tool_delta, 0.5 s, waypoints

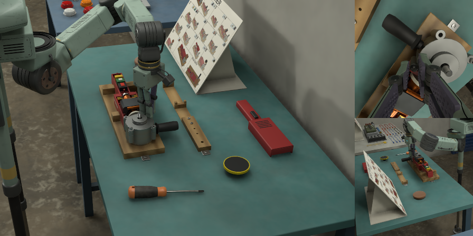R -59 871 1366, 0 100 0, -61 0 -79, 14. Base. Camera 974, 2 55 83, 100 -3 0

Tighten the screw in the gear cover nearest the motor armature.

R497495499500500381501 B500500500
